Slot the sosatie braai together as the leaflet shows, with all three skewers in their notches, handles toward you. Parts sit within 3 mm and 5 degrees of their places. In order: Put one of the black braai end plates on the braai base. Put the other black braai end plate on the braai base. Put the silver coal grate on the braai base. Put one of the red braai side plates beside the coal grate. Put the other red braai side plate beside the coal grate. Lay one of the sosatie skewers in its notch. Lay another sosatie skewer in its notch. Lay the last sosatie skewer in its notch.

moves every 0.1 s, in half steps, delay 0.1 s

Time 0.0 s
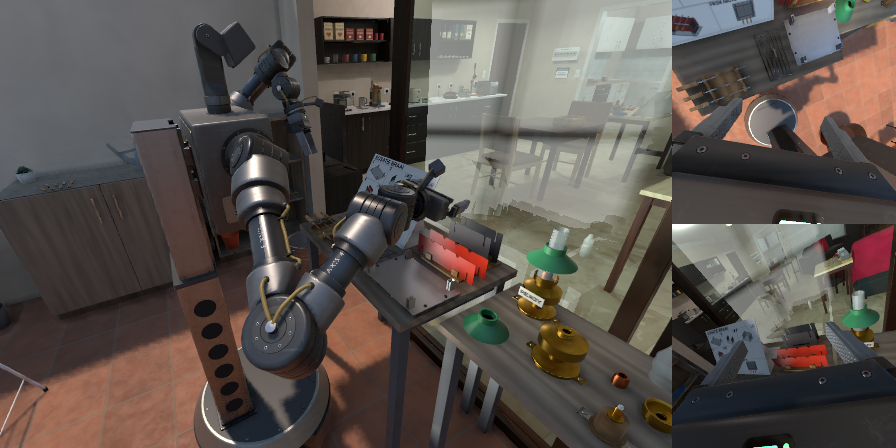C527 R562569421567517572569521431110e478585329 L478564507532592477488480403110e448490584

hold
B498500497
B494500489
B489500477
R496498495 B483501464
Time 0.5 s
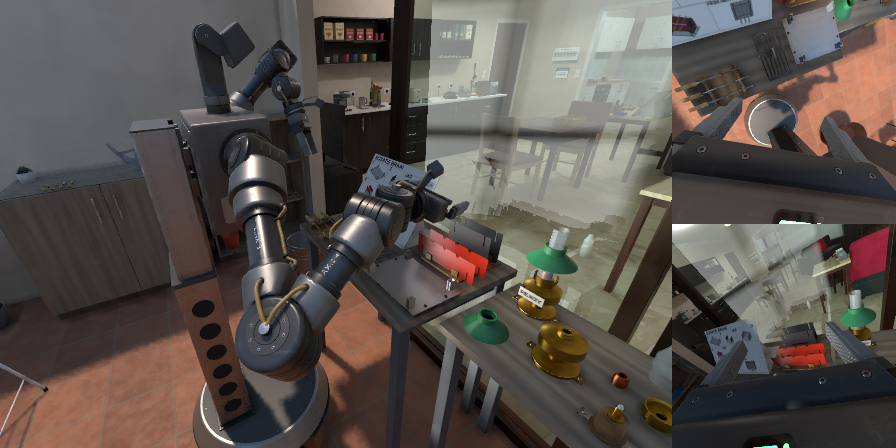C527 R561570420568517572569521430110e476585328 L478564506531592476488479403110e449490583

B477501453
B472501444
R496498495 L497498497 B468502436
B465502427
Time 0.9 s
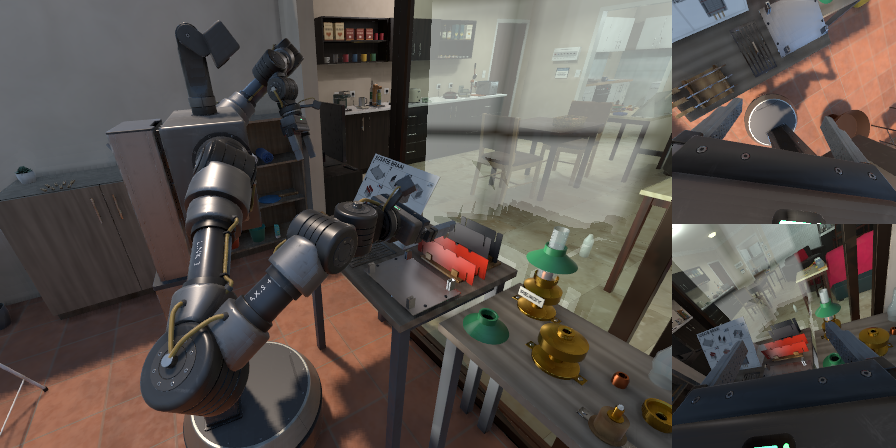C527 R543569393577517561558521421110e451585317 L474564491528592472473479406110e456490574

B462503423
B460503421
B459503418
R496498501 B459503419
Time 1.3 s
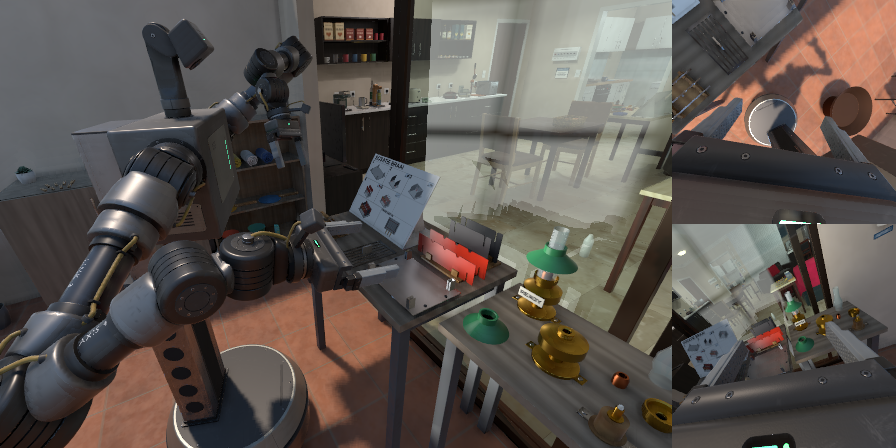C527 R510570359589517542538521410110e404585306 L465564470521592467453480414110e465490555

L498500501 B460503420
B461503422
B465503429
B468502436
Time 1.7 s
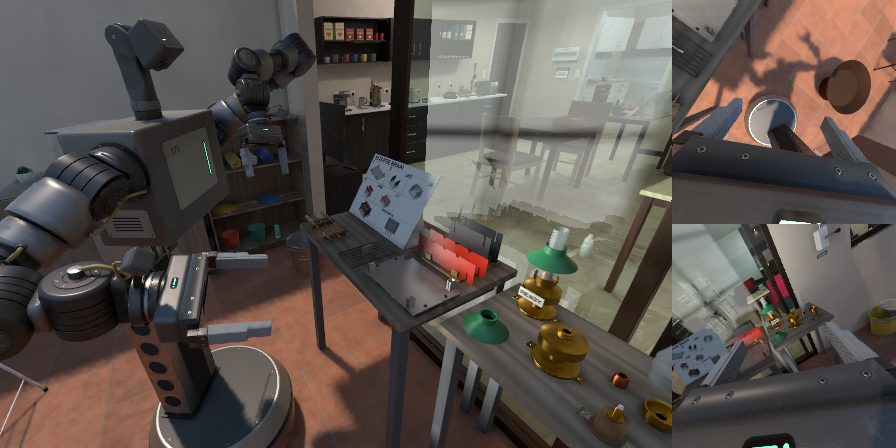C527 R468569333596517521517521404110e353586306 L450564452513592463435480427110e470490534

R503500503 B472502446
R505500503 L504500505 B477501455
R505500503 B483501465
B488501476
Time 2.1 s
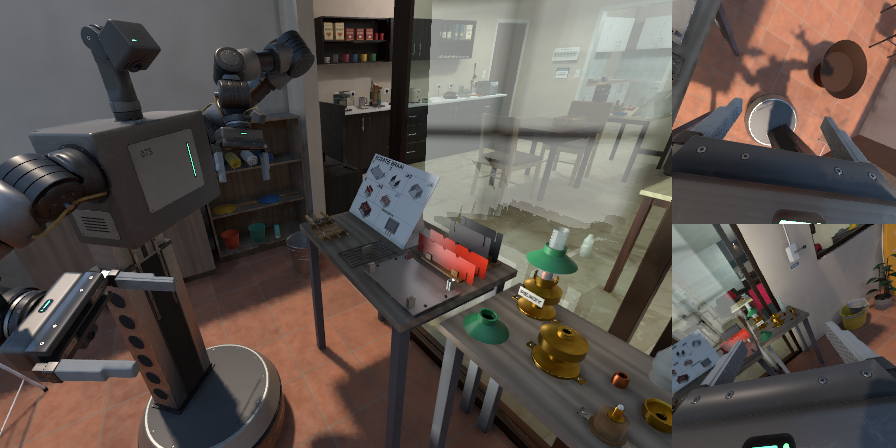C527 R438569322598517506502521402110e317586313 L438564442507592461424480438110e470490518

R506500500 B494501488
R507500502 L504502502 B502501496
B514501500
B526501499
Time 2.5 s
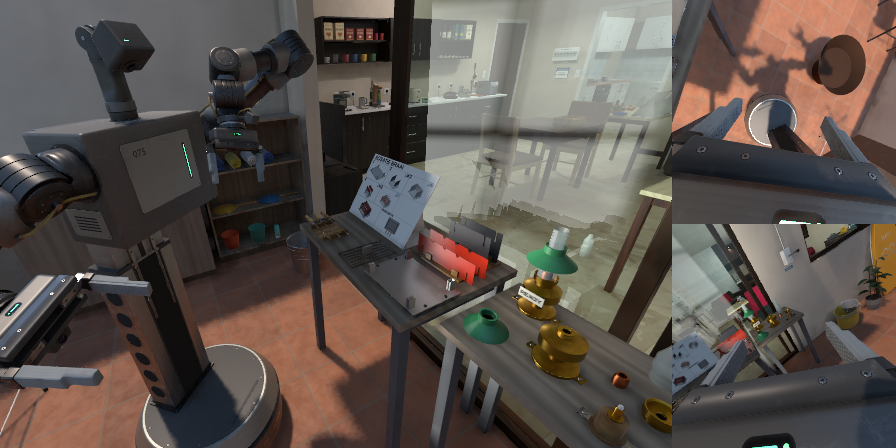C527 R432569320599517503499521402110e309585315 L435564440506592461422480440110e470490515

B538500496
R507504496 B549500495
B558500496
B564500499
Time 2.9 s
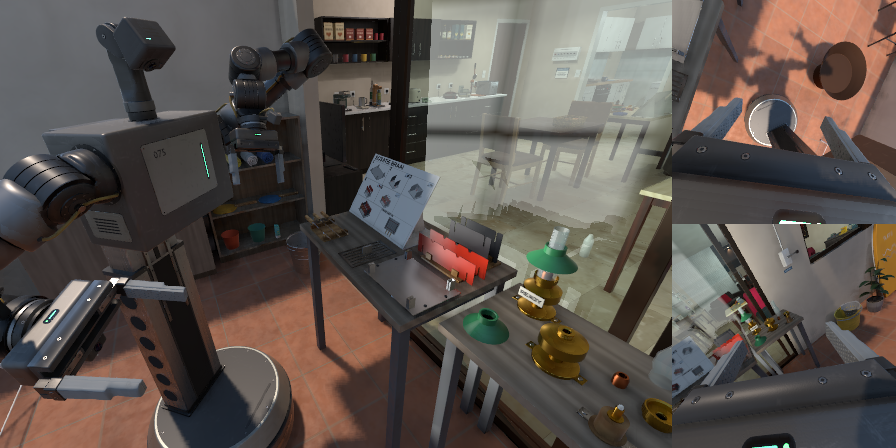C527 R446569316599517503499521402110e323585311 L449564436506592461423480440110e483490511

B568500498
B568500499
B567500499
B563500499
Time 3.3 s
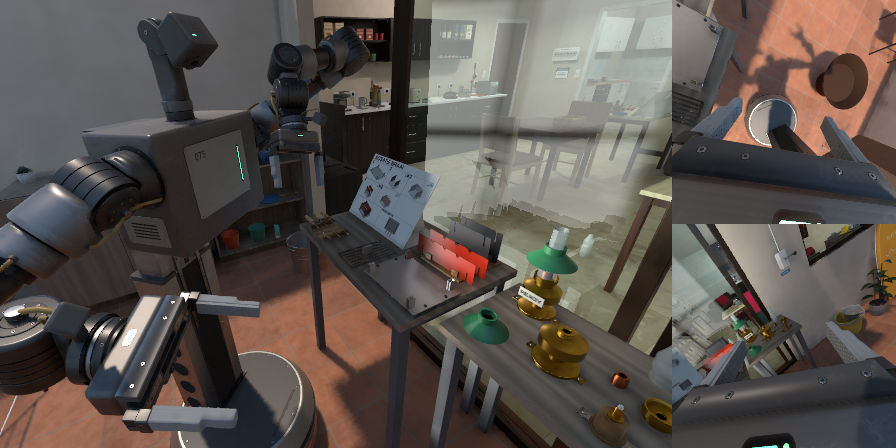C527 R476569307598517503499521402110e349585303 L479564427506592461423479440110e509490503

B557500499
B547500499
B538500499
B525500499
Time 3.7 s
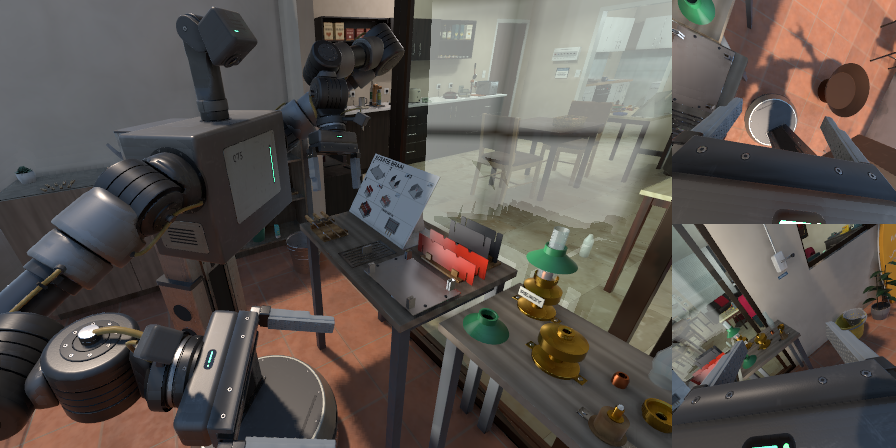C527 R498570300598517503499521402110e371585296 L501564420505592461423479440110e532490496

B512500499
hold
hold
hold
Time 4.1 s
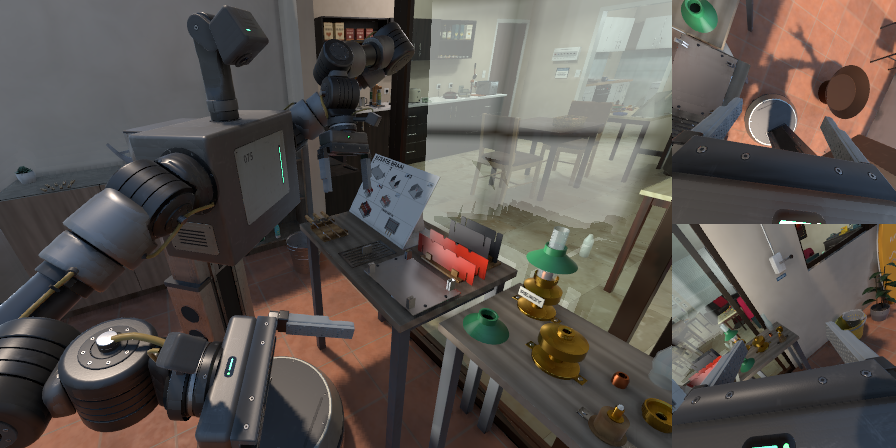C527 R501570298598517502499521402110e377585294 L505564418505592461422479441110e539490493

hold
hold
hold
hold
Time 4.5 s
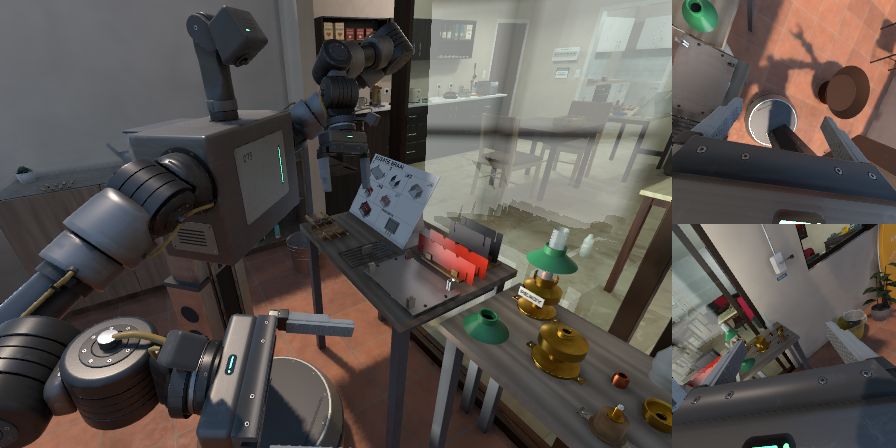C527 R502570299598517503499521402110e377585294 L505564419506592461422479440110e538490493

hold
hold
hold
L529512509500502497460
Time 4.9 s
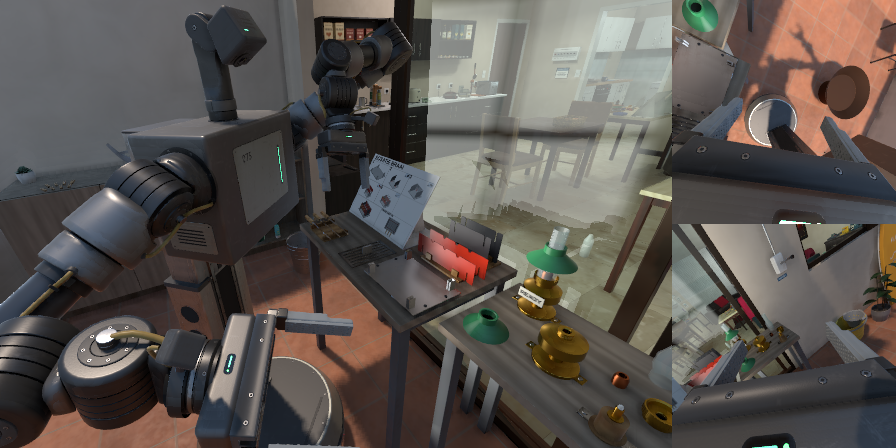C527 R501569299598517503499521402110e377585294 L504564419506592461422480440110e538490494

L557526519500502497460
L585540529500504494460
L603546535499504493460
L609550540501504492460
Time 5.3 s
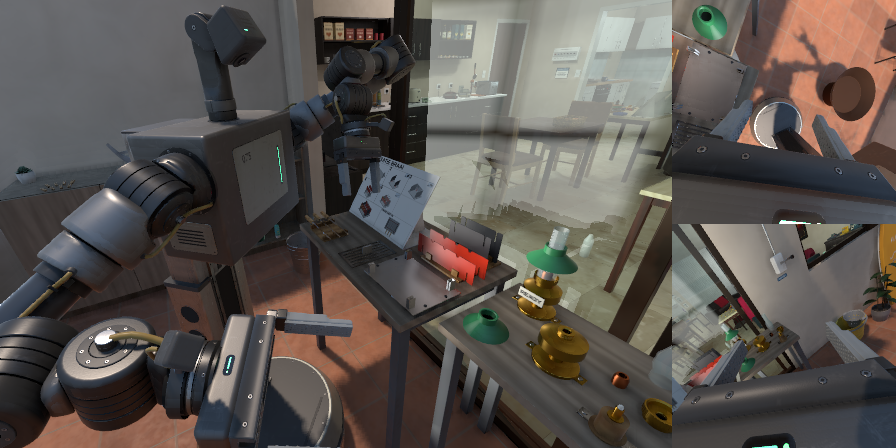C527 R501569299598517503499521402110e377585294 L516569422507592461421482442077e542497500

L608550541501504492470
L605552544501506492500e512570577
L605552546501506492500
L603552550501504492500
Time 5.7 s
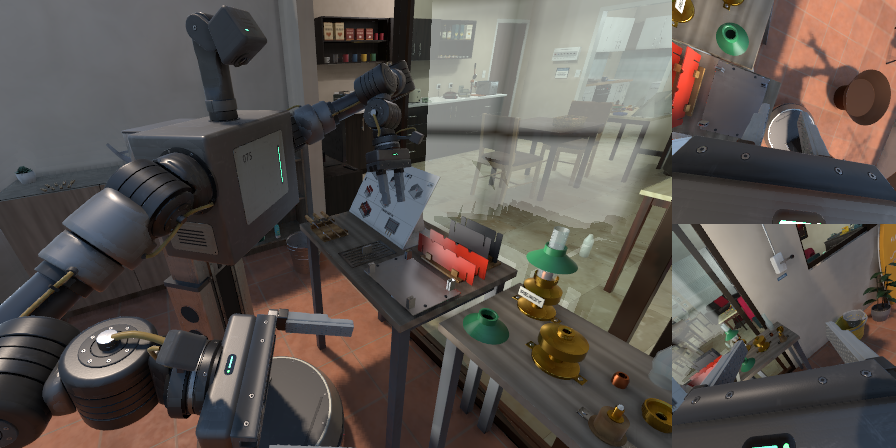C527 R501569299598517503499521402110e377585294 L534578429510592461418485444040e547512513

L603552553499504490500
L600554556499504490500
L597554559499506490500
L594554561501506492500
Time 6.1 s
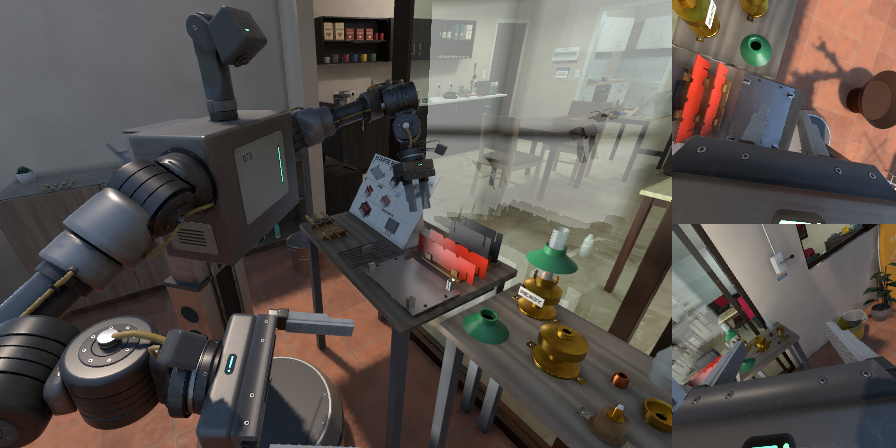C527 R501569299598517503499521402110e377585294 L556590440514591460416490447040e546525527

L592554565501506492500
L589554568499504490500
L585554569499504490500e479536545
L578552570501504492500e479528543
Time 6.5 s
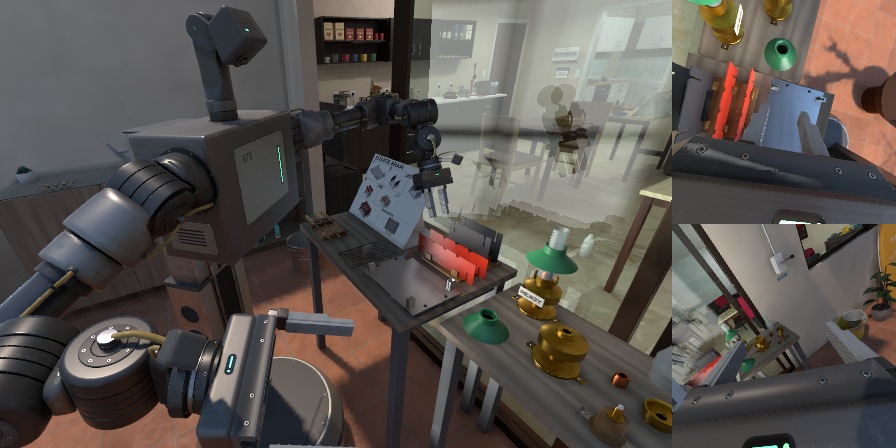C527 R501569299598517503499521402110e377585294 L574601453517590460413495451040e543535537

L571546565499504493500
L559540555499504493500
L547530544
L532520530499502496500
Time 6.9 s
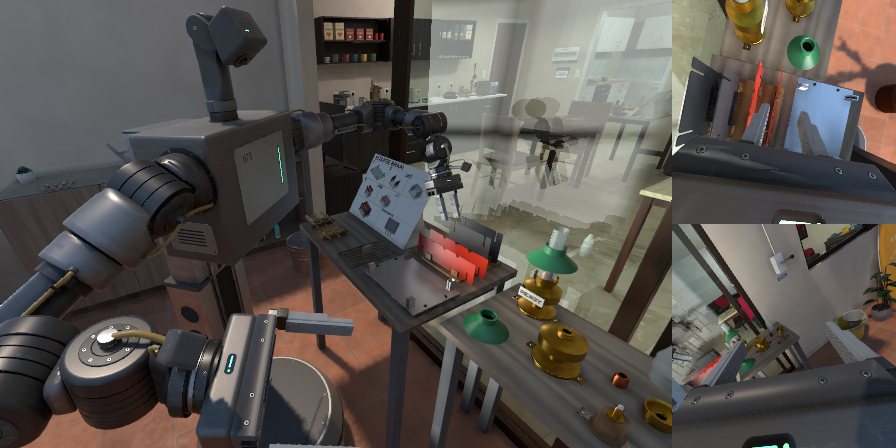C527 R501569299598517503499521402110e377585294 L587610465520589459411499454040e540540544

L520512520500500497500
L509506508
hold
hold
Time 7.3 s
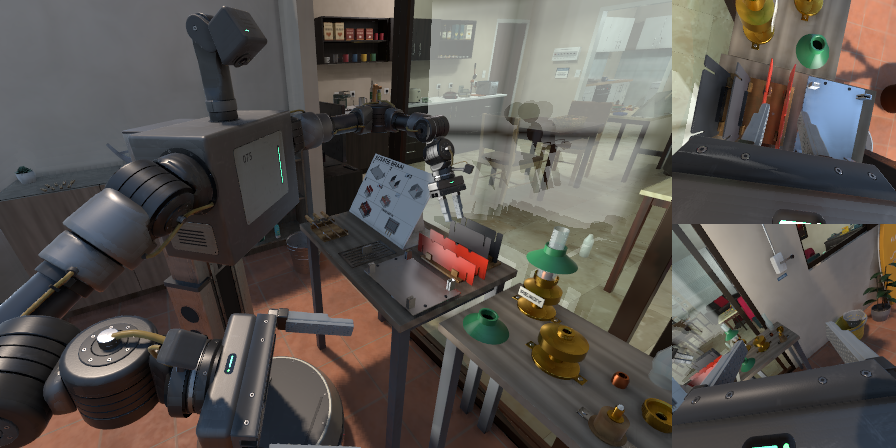C527 R501569299598517503499521402110e377585294 L591612469521589459411500454040e539542545

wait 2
L521510511
L542520524
L568534538
L581540543
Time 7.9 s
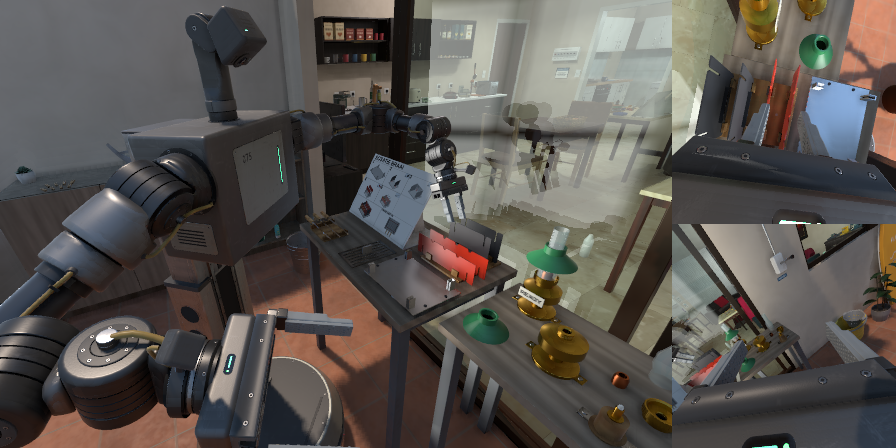C527 R501569299598517503499521402110e377585294 L594614470521589459411500454040e540543544

L582548545
L571552539
L545558524
L521564511
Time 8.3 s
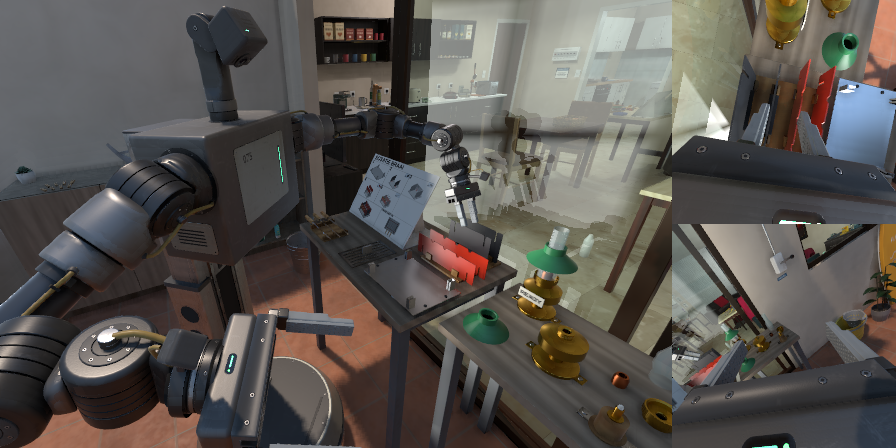C527 R501569299598517503499521402110e377585294 L609623478521589459411499454040e543547538

L504562502
L501552502
L500538500
L500526500
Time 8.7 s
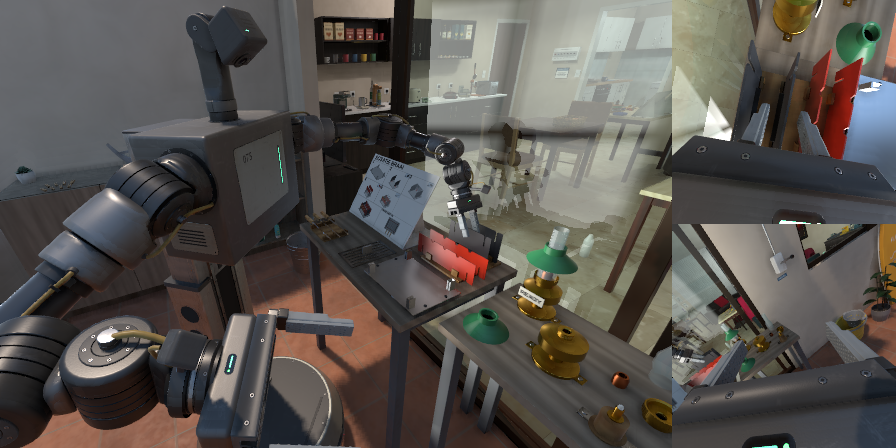C527 R501569299598517503499521402110e377585294 L612634480521589459411500454040e545553535

L499512498
hold
hold
hold
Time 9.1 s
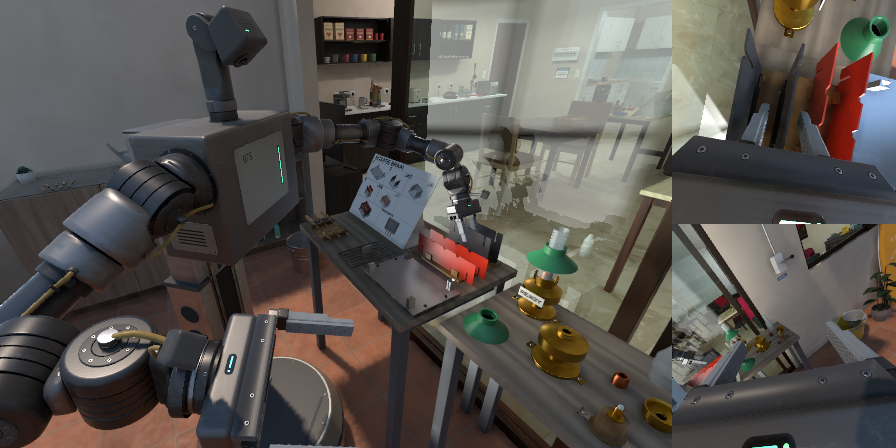C527 R501569299598517503499521402110e377585294 L612638480521589459411500454040e545555535

L500500500500500500460
hold
hold
hold
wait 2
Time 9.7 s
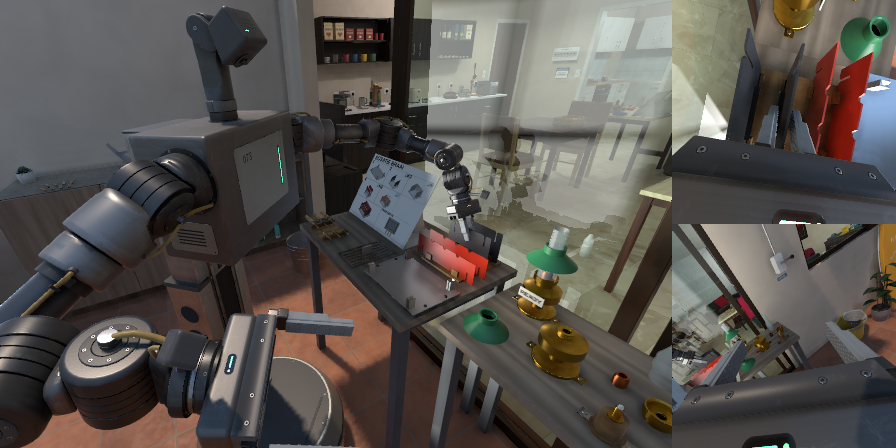C527 R501569299598517503499521402110e377585294 L612638480521589459411500454010e545555535

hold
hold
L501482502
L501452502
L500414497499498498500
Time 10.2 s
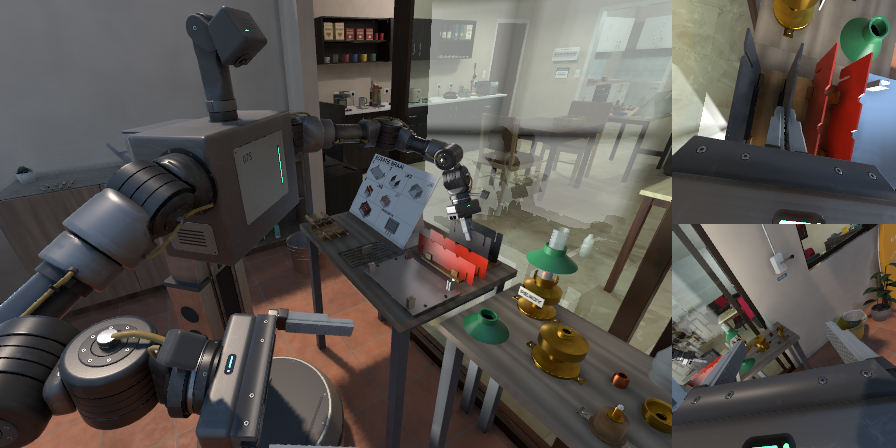C527 R501569299598517503499521402110e377585294 L612638480521589459411500454003e545555535

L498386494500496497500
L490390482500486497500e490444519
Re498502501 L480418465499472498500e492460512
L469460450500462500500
